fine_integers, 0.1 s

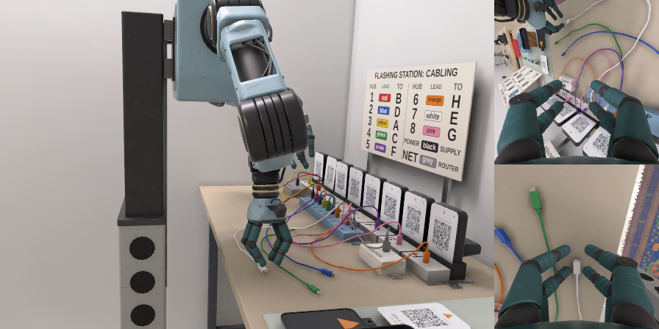R 162 -202 42, 3 -18 -98, -99 -14 0, 19, tips 19 -16 131, 19 19 131, -19 17 130, -19 -17 131. L 330 84 214, 0 -70 -71, 0 71 -70, 39, tips 19 27 131, 19 -28 131, -19 -28 132, -19 27 131. Base. Camera -68 -1040 407, 20 96 -18, 98 -20 3
16189,-20228,4193,22793,-19781,2062,1887,1858,-1606,13067,1857,1901,13080,-1857,1685,13048,-1857,-1653,13080,33046,8431,21394,-13,-29005,11954,3910,1866,2749,13114,1857,-2781,13141,-1857,-2827,13160,-1857,2714,13110,0,0,0

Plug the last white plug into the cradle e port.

16168,-20409,2967,22870,-19701,2061,1707,1858,-1661,13139,1857,1681,13140,-1857,1704,13108,-1857,-1698,13136,33031,8415,21395,-14,-29005,11959,3927,1866,2711,13108,1857,-2789,13135,-1857,-2823,13146,-1857,2702,13120,-11,2,-2
